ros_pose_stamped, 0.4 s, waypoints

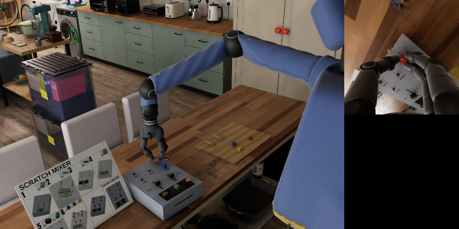R 845 28 114, -2 -1 -100, -87 -49 3, 8, tips 0 -15 176, 15 14 177, -15 15 177. Base. Camera -265 1044 1087, 62 -64 -45, -73 -68 -5
pose: {position: {x: 0.8451, y: 0.0276, z: 0.1139}, orientation: {x: 0.863, y: -0.506, z: -0.006, w: 0.012}}
gripper: {position: 0.0076}
thumb: {thumb_x: 0.0000, thumb_y: -0.0152, thumb_z: 0.1758}
index: {index_x: 0.0152, index_y: 0.0144, index_z: 0.1772}
middle: {middle_x: -0.0152, middle_y: 0.0154, middle_z: 0.1774}
base: {forward: 0.0000, left: 0.0000, turn_left: 0.000}

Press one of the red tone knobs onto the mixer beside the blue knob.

pose: {position: {x: 0.8448, y: 0.0280, z: 0.1077}, orientation: {x: 0.863, y: -0.505, z: -0.005, w: 0.011}}
gripper: {position: 0.0000}
thumb: {thumb_x: 0.0000, thumb_y: -0.0061, thumb_z: 0.1722}
index: {index_x: 0.0152, index_y: 0.0074, index_z: 0.1749}
middle: {middle_x: -0.0152, middle_y: 0.0057, middle_z: 0.1738}
